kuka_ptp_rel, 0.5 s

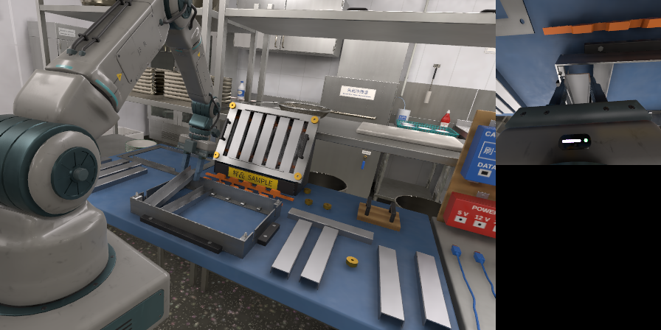R joints -21 44 2 93 6 54 8, 530 214 880, -21 3 -98, 18 -98 -6, 40. Torso joints 529. Base. Camera -63 -400 1221, 79 53 -32, 58 -81 11

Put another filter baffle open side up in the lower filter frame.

PTP_REL {A1 2.75, A2 -0.88, A3 2.48, A4 10.19, A5 3.13, A6 -20.14, A7 -3.80}
GRIP(37.9)
